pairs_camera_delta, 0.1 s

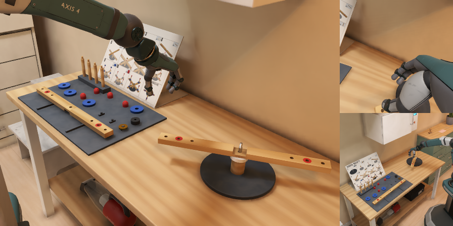R -26 -67 967, -11 75 65, 89 -22 41, 46, tips 15 16 124, 24 77 125, 6 78 125. Base. Camera 655, 1 -87 -49

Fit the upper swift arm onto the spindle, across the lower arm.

position x=-46 y=-5 z=+34 rotation rx=+3.6 ry=-1.5 rz=+1.2 grip=-1 thumb thumb_x=+0 thumb_y=+0 thumb_z=+0 index index_x=+0 index_y=+0 index_z=+0 middle middle_x=+0 middle_y=+0 middle_z=+0 | base forward=+0 left=+0 turn_left=+0.0
